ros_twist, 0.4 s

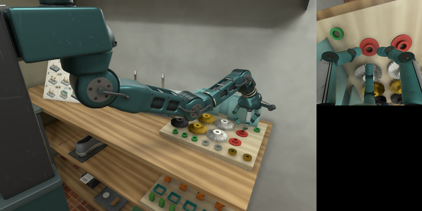R 700 -137 879, 0 0 -100, -89 46 0, 36, tips 0 -26 153, 23 13 153, -23 13 153. Base. Camera -101 -460 1366, 58 68 -45, 76 -65 0

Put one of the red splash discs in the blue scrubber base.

twist: {linear: {x: -0.002, y: 0.000, z: -0.027}, angular: {x: 0.00, y: 0.00, z: 0.00}}
gripper: {position: 0.036}
thumb: {thumb_x: 0.000, thumb_y: 0.000, thumb_z: 0.000}
index: {index_x: 0.000, index_y: 0.000, index_z: 0.000}
middle: {middle_x: 0.000, middle_y: 0.000, middle_z: 0.000}
cmd_vel: {linear: {x: 0.000, y: 0.000}, angular: {z: 0.000}}
